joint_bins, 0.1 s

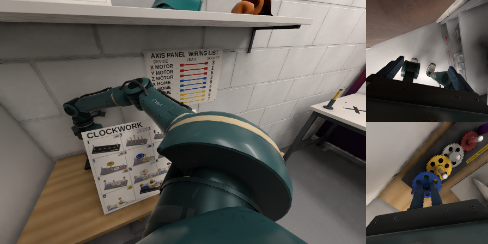R joints 95 40 -115 54 106 -74 91, 587 -379 868, 0 0 -100, -99 -17 0, 17. L joints 4 27 -48 115 18 -90 60, 292 112 665, 10 -6 -99, 13 -99 7, 110. Torso joints 365. Base. Head -72 34. Camera 56 -84 1311, 25 -79 -57, -95 -31 0

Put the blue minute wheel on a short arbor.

127 128 128 128 128 129 128 0 128 128 128 128 128 128 128 255 128 128 128 128 128 128
